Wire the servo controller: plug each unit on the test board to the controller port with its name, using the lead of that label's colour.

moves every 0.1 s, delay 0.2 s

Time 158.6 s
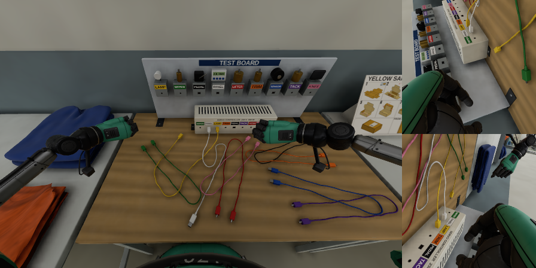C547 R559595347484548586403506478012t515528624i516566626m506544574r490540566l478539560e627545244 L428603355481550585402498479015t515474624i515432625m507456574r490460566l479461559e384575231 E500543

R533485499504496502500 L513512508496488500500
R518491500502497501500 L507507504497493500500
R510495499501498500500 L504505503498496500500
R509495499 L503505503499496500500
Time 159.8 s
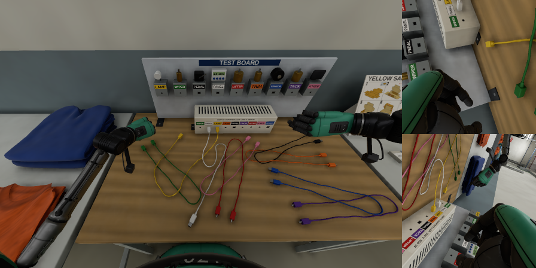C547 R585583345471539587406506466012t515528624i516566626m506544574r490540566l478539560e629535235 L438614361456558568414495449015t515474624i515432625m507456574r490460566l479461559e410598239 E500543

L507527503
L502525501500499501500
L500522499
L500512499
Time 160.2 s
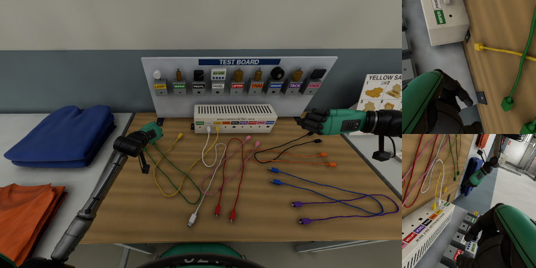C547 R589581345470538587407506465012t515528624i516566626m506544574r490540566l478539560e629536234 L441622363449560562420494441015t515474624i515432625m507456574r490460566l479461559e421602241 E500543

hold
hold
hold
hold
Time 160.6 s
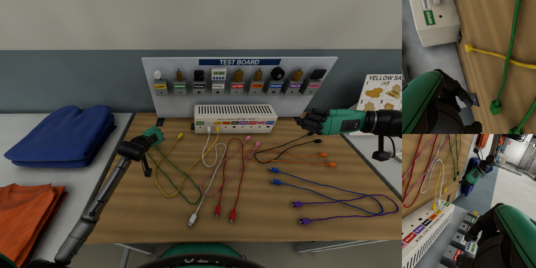C547 R589581345470538587407506465012t515528624i516566626m506544574r490540566l478539560e629536234 L441628362448560562420493440015t515474624i515432625m507456574r490460566l479461559e422603240 E500543

hold
hold
L499499501
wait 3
L500507499
L501515499500499500500
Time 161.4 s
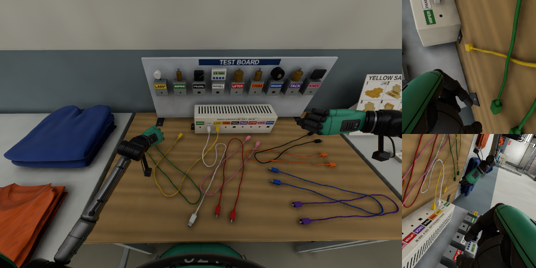C547 R589581345470538587407506465012t515528624i516566626m506544574r490540566l478539560e629536234 L441628363449560562420493440015t515474624i515432625m507456574r490460566l479461559e422603240 E500543

L500518500
L499517501500499500500
L498517502
L498515503
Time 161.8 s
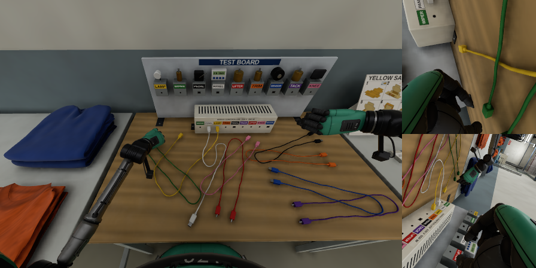C547 R589581345470538587407506465012t515528624i516566626m506544574r490540566l478539560e629536234 L441633363448560561421493439015t515474624i515432625m507456574r490460566l479461559e424604240 E500543

L498509502
hold
hold
Lt500499500i500501500
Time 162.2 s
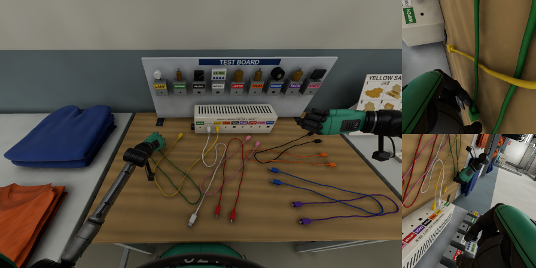C547 R589581345470538587407506465012t515528624i516566626m506544574r490540566l478539560e629536234 L440639364448560561421493439015t515474624i515432625m507456574r490460566l479461559e425604240 E500543

L500500500t500497500i500504500
hold
Lt500497500i500504500
Lt500497500i500504500
Lt500497500i500504500
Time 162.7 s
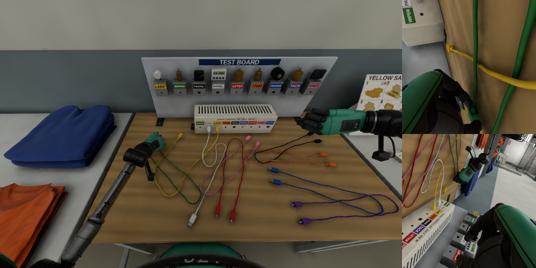C547 R589581345470538587407506465012t515528624i516566626m506544574r490540566l478539560e629536234 L440639364448560561421493439011t515471624i515435625m507456574r490460566l479461559e425604240 E500543

Lt500497500
Li500503499
Lt502485495i503516494m500500498r500500498l500500498
L500499500t503473489i505527488m500500497r500500497
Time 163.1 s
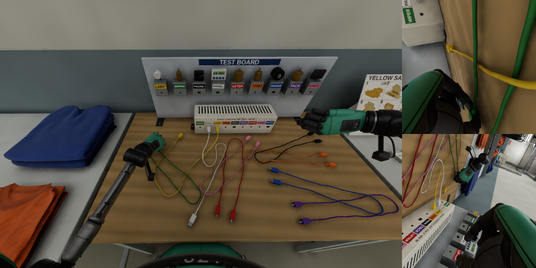C547 R589581345470538587407506465012t515528624i516566626m506544574r490540566l478539560e629536234 L440639364448560561421493439006t515468624i515439625m507456574r490460566l479461559e425604240 E500543

L500494500t503470487i505528486m500500497r500500497l501500497
L500487500m500500497r500500497
L500482500t503473488i504526487m500500497r500500497l501499498
L500481500t504475490i503525489m500500497r500500497l500500498
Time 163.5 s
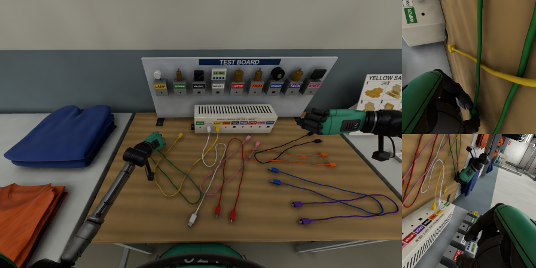C547 R589581345470538587407506465012t515528624i516566626m506544574r490540566l478539560e629536234 L440638364448560561421493439002t515466623i517441625m507456571r490460563l479461557e424604240 E500543

L500481500t505479492i503522491m500500497r500500497l500500498
L500483500t505482493i502519492m500500497r500500497l500500498
L500490500t504486495i503515494m500500497l500499498
Lt502490497i502511496m500500497r500499498l500499498
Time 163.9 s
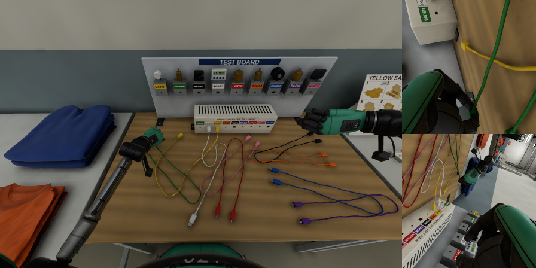C547 R589581345470538587407506465012t515528624i516566626m506544574r490540566l478539560e629536234 L440630364448559561421493439003t515466623i516441625m507456567r490460560l479460554e423603241 E500543

Lt501492498i501509497m500500497
Lm500499498r499499498l500499499
Lt502489497i502510497r499499499l500499499
Lt502487496i502511496
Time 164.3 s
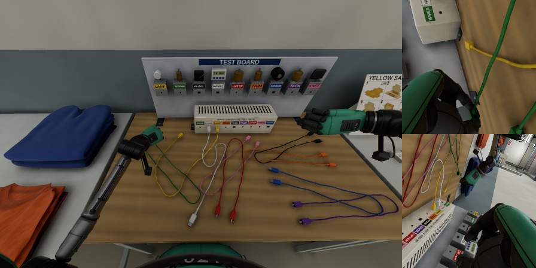C547 R589581345470538587407506465012t515528624i516566626m506544574r490540566l478539560e629536234 L440628364448560561421493439004t515468624i516441625m507456563r491459557l479459552e422603241 E500543

Lt502486496i502513496r500498499
L500500499i502514495
hold
Lt502488496i502513495
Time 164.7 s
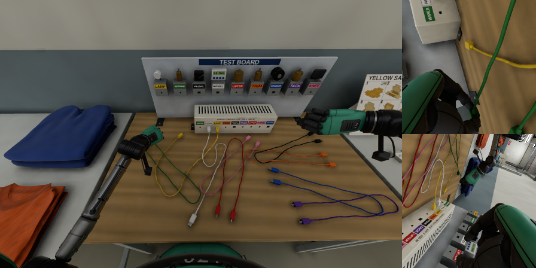C547 R589581345470538587407506465012t515528624i516566626m506544574r490540566l478539560e629536234 L440628364448560561421493439004t516467624i516441625m507455563r490458556l478458551e422603241 E500543

Lt501489497i501511497
Lt501490497i501510497
L505494499500502499500t502481494i503518493m500500501r500500501l500500501
L515485496500506499500t504470487i506529485
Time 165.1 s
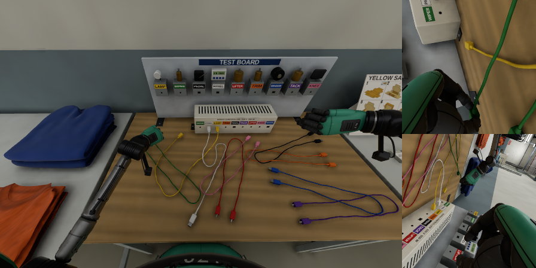C547 R589581345470538587407506465012t515528624i516566626m506544574r490540566l478539560e629536234 L440628363448560561421493439004t516467624i516441625m507455563r490457556l478458551e422603241 E500543

L526478493500511499500t504467484i507533482
L535475491500514499500t504466484i507533482r500500499l500500499e492496504
L541479489500515499500i507533482m500500499e496497505
L546487489500516499500e498498506
